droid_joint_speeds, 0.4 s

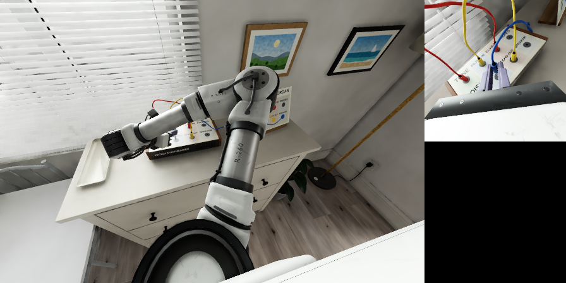R joints 41 116 -95 134 -118 109 -51, 697 29 115, 66 -55 -51, -64 -77 0, 13. Torso joints 674. Base. Head -15 47. Camera 247 -20 505, 66 -17 -73, -25 -97 0

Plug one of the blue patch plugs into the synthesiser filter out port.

[-0.01, -0.01, -0.03, -0.01, -0.02, -0.01, 0.01, 1.00, 0.000, 0.000, 0.000, 0.000, 0.00, 0.00]
